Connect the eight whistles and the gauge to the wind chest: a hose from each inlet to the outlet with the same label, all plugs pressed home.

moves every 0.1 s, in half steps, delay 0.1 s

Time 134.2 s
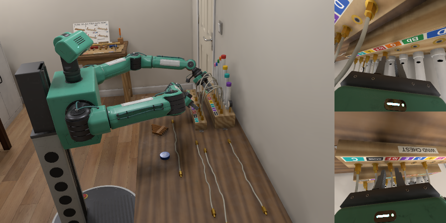C529 R536706631566570529460499592026e501642524 L564701670559573465556493582026e439649694

R465466438494496503500e511466449 L499488579527452492500e496438500
R473478422493494505500e512472434 L498486580526456493500e499444493
R483490407490494506500e512478422 L495484599525472495500e499470497
R488496403490492506500e510482417 L488480616524490497500e489496508
R491500402489492508500e506484415 L462478618523506503500e465506524
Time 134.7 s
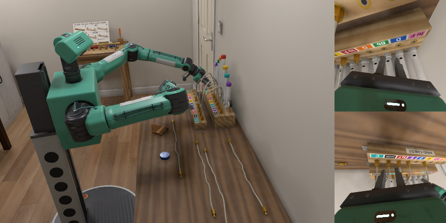C529 R528698614562573528457502590026e504633509 L564698692570571507522469593026e436634696

R491500402489492508500e502484415 L436474595524516506500e445498536
R489498401487492507500 L404466553523520508500e417484546
R489496401488492505500 L382466517522522509500e400478549
R490498400490492506500 L372466498521522511500e392482545
R492500400489492508500 L371468491520522513500e392488538
